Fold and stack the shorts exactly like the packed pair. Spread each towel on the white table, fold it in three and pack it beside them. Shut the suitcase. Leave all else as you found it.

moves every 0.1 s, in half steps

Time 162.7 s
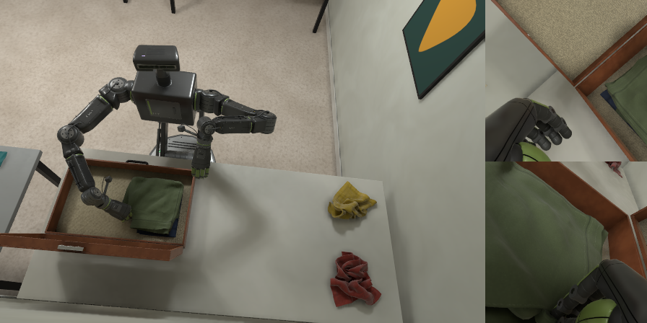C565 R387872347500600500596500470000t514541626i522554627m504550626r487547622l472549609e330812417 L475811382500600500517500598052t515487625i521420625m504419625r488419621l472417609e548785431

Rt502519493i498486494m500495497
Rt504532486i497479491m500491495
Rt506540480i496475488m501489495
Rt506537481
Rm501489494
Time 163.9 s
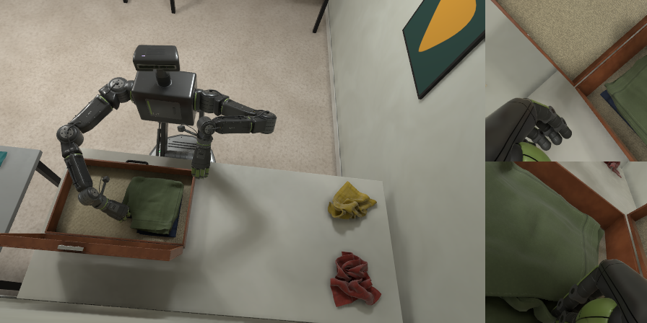C565 R385870346500600500596500471000t515547624i522552626m507550626r487547622l472549609e330811417 L475811382500600500517500598052t515487625i521420625m504419625r488419621l472417609e548785431

R484488498499500496500
R484494500499500494500
R484500502499500494500
R486498502499500492500
R486498502501500490500
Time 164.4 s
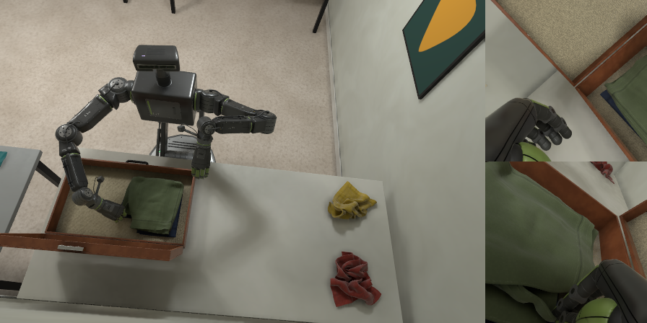C565 R381869346506600499595494471000t515547624i522552626m507550626r487547622l472549609e328812418 L475811382500600500517500598052t515487625i521420625m504419625r488419621l472417609e548785431

R486500502501500490500
R486500502499500490500
R488500504499500490500e494504503
R490500503499500492500e495502505
R490500501499500492500
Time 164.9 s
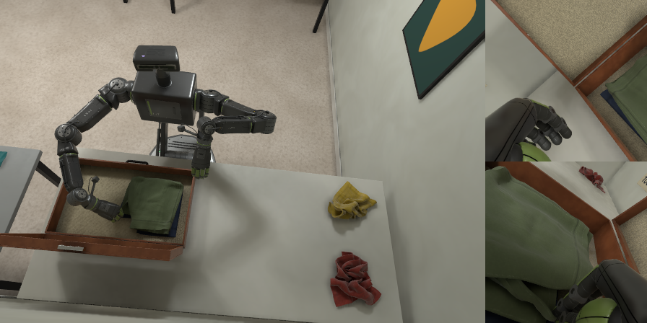C565 R379870346514599499595486471000t515547624i522552626m507550626r487547622l472549609e326815420 L475811382500600500517500598052t515487625i521420625m504419625r488419621l472417609e548785431

R492500501499500492500
R494502503499500492500
R496502503499500492500
R498502502499500494500
hold
